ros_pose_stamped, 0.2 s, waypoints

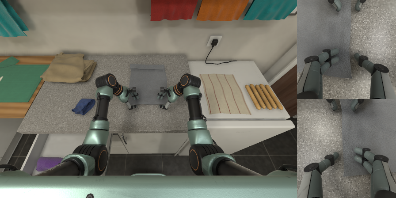R 544 -71 170, 10 50 -86, 99 1 12, 38, tips 0 -28 145, 12 27 146, -12 27 146. L 542 76 170, 10 -49 -87, -99 0 -12, 37, tips 0 27 145, 12 -27 146, -12 -27 146. Base. Head 0 56. Camera 123 0 829, 56 0 -83, 0 -100 0
right_pose: {position: {x: 0.5436, y: -0.0707, z: 0.1701}, orientation: {x: -0.668, y: -0.695, z: -0.225, w: 0.142}}
right_gripper: {position: 0.0376}
right_thumb: {thumb_x: 0.0000, thumb_y: -0.0277, thumb_z: 0.1449}
right_index: {index_x: 0.0115, index_y: 0.0271, index_z: 0.1464}
right_middle: {middle_x: -0.0115, middle_y: 0.0271, middle_z: 0.1461}
left_pose: {position: {x: 0.5422, y: 0.0756, z: 0.1702}, orientation: {x: 0.672, y: -0.694, z: 0.218, w: 0.137}}
left_gripper: {position: 0.0372}
left_thumb: {thumb_x: 0.0000, thumb_y: 0.0273, thumb_z: 0.1451}
left_index: {index_x: 0.0115, index_y: -0.0270, index_z: 0.1463}
left_middle: {middle_x: -0.0115, middle_y: -0.0271, middle_z: 0.1464}
base: {forward: 0.0000, left: 0.0000, turn_left: 0.000}
head: {pan: 0.000, tilt: 0.980}

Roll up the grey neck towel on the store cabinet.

right_pose: {position: {x: 0.5438, y: -0.0708, z: 0.1675}, orientation: {x: -0.669, y: -0.694, z: -0.224, w: 0.143}}
right_gripper: {position: 0.0362}
right_thumb: {thumb_x: 0.0000, thumb_y: -0.0262, thumb_z: 0.1459}
right_index: {index_x: 0.0115, index_y: 0.0251, index_z: 0.1468}
right_middle: {middle_x: -0.0115, middle_y: 0.0256, middle_z: 0.1472}
left_pose: {position: {x: 0.5423, y: 0.0757, z: 0.1679}, orientation: {x: 0.673, y: -0.694, z: 0.217, w: 0.138}}
left_gripper: {position: 0.0359}
left_thumb: {thumb_x: 0.0000, thumb_y: 0.0259, thumb_z: 0.1451}
left_index: {index_x: 0.0115, index_y: -0.0255, index_z: 0.1462}
left_middle: {middle_x: -0.0115, middle_y: -0.0250, middle_z: 0.1465}
base: {forward: 0.0001, left: 0.0000, turn_left: 0.000}
